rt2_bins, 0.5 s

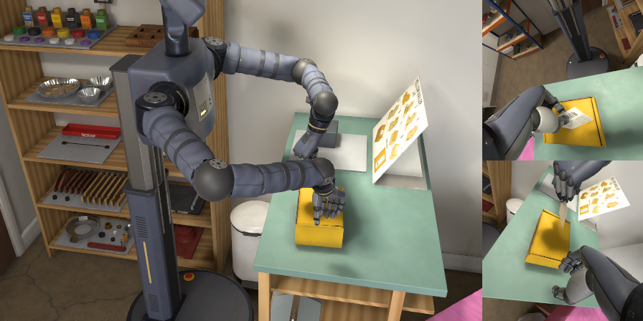R 521 -159 1002, -4 -13 -99, 22 97 -14, 34, tips 15 22 124, 21 71 125, 4 72 125, -13 72 122, -28 75 109. L 461 44 1043, 33 19 -93, 79 49 38, 0, tips 15 -43 124, 16 -54 125, 7 -45 63, -10 -42 56, -22 -42 51. Base. Camera 648 -1350 1951, -25 81 -54, 96 28 -2

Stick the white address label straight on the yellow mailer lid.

0 128 128 128 128 128 128 164 128 128 128 128 128 128 128 128 128 128 128 128 128 128 128 130 92 122 143 108 49 254 129 128 128 128 128 128 128 128 128 128 128 128 128 128 128 128 128 128
